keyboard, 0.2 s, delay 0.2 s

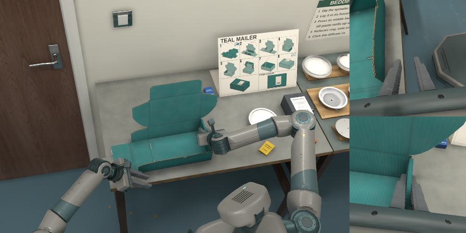R 209 1580 1175, -19 64 74, 97 1 24, 9. L -37 1581 898, 68 71 20, 24 5 -97, 30. Base. Camera 1623, 4 78 62, 100 -5 0

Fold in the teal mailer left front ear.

R> w1 x4 L> d25 r1 w32 i1 z37
